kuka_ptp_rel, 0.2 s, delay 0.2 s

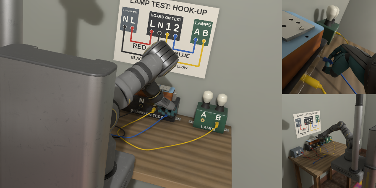R joints 34 59 45 86 84 -63 -29, 610 -124 33, 42 2 -91, -3 -100 -3, 2, tips 15 27 90, 16 47 91, 6 37 53. Torso joints 519. Base. Camera -663 -260 596, 92 19 -35, 25 -96 13

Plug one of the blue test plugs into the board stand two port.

PTP_REL {A1 -0.33, A2 0.35, A3 -0.05, A4 -0.65, A5 0.05, A6 -0.09, A7 -0.25}
GRIP(0.0)
SET_thumb({thumb_x -0.1, thumb_y 3.4, thumb_z -2.0})
SET_index({index_x 0.3, index_y -3.1, index_z -1.9})
